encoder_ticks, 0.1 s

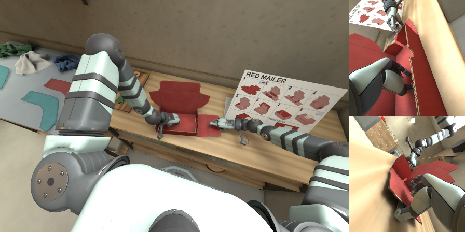R joints 79 41 46 80 -17 -42 -123, 452 -106 795, 7 48 -87, -12 87 47, 29, tips 13 11 91, 13 68 91, 5 37 62, -8 34 56. L joints 108 15 9 122 -21 33 -76, 397 114 795, 9 6 -99, -62 78 0, 13, tips 13 -21 104, 13 -57 105, 6 -36 62, -8 -34 55. Torso joints 750. Base. Head 18 62. Camera 112 19 1465, 45 14 -88, 30 -95 0
2950,2512,2573,2964,1856,1567,649,29,13,11,91,13,68,91,5,37,62,-8,34,56,3279,2219,2151,3431,1805,2426,1182,13,13,-21,104,13,-57,105,6,-36,62,-8,-34,55,750,0,0,2048,2247,2752

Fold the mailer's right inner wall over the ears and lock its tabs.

2981,2519,2566,3002,1866,1586,656,29,13,11,91,13,68,91,5,37,62,-8,34,56,3261,2217,2151,3415,1804,2424,1180,19,15,-20,105,13,-67,106,6,-36,62,-8,-34,55,749,0,0,2048,2247,2751
